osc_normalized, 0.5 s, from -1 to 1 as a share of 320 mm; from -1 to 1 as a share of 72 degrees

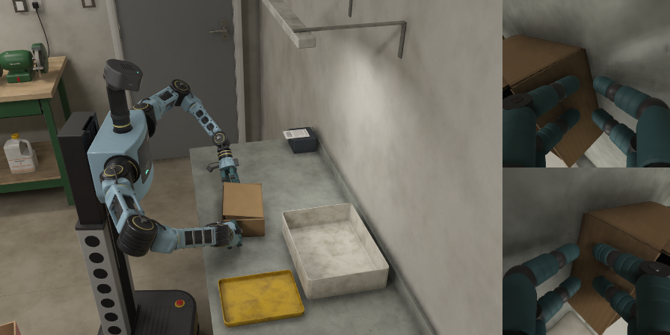R 432 -152 39, 16 77 -62, -25 64 73, 11, tips 19 -14 131, 19 14 131, -19 14 131, -19 -14 131. L 420 140 37, 21 -75 -63, 20 66 -72, 12, tips 19 14 131, 19 -14 131, -19 -14 131, -19 14 131. Base. Camera 522 -1576 1222, -1 85 -53, 100 0 -2

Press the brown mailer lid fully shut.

[0.004, 0.023, 0.017, -0.002, 0.031, -0.001, 0.79, 0.000, 0.000, 0.000, 0.000, 0.000, 0.000, 0.000, 0.000, 0.000, 0.000, 0.000, 0.000, 0.004, -0.024, 0.016, -0.002, 0.031, 0.005, 0.79, 0.000, 0.000, 0.000, 0.000, 0.000, 0.000, 0.000, 0.000, 0.000, 0.000, 0.000, 0.000, 0.000, 0.000, 0.000]
